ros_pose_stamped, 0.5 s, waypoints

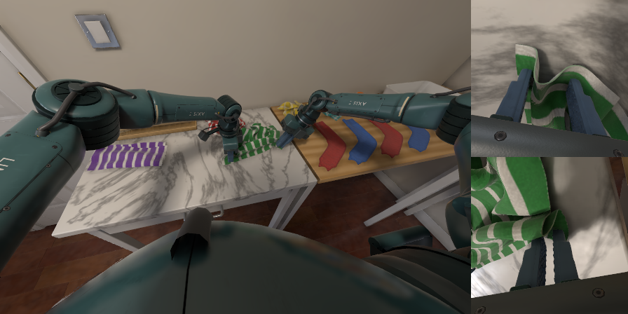R 525 -291 859, 8 43 -90, -17 -89 -43, 10. L 512 -76 857, 8 -1 -100, 99 -7 8, 40. Base. Head -11 49. Camera 105 -15 1308, 65 -13 -75, -20 -98 0
right_pose: {position: {x: 0.5255, y: -0.2911, z: 0.8589}, orientation: {x: -0.971, y: 0.091, z: -0.022, w: 0.222}}
right_gripper: {position: 0.0097}
left_pose: {position: {x: 0.5124, y: -0.0758, z: 0.8566}, orientation: {x: 0.730, y: 0.682, z: 0.025, w: 0.033}}
left_gripper: {position: 0.0397}
base: {forward: 0.0000, left: 0.0000, turn_left: 0.000}
head: {pan: -0.200, tilt: 0.851}

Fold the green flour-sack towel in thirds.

right_pose: {position: {x: 0.5238, y: -0.2838, z: 0.8591}, orientation: {x: -0.977, y: 0.037, z: -0.040, w: 0.204}}
right_gripper: {position: 0.0271}
left_pose: {position: {x: 0.5070, y: -0.0728, z: 0.8768}, orientation: {x: 0.730, y: 0.682, z: 0.025, w: 0.033}}
base: {forward: 0.0000, left: -0.0001, turn_left: 0.000}
